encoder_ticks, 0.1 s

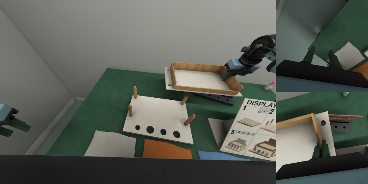R joints 115 59 -92 71 -92 82 -162, 590 -499 1030, 21 -3 -98, -13 -99 0, 5. L joints 132 104 -100 134 94 -101 50, 274 455 1025, 0 0 -100, 33 -94 0, 46. Torso joints 459. Base. Camera 161 3 1374, 67 1 -74, 2 -100 0
3361,2724,1002,2851,999,2980,210,5,3545,3232,905,3571,3113,900,2613,46,459,0,0,2048

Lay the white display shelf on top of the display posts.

3360,2727,1006,2848,1010,2979,205,0,3545,3233,905,3572,3113,900,2614,46,459,1,6,2047
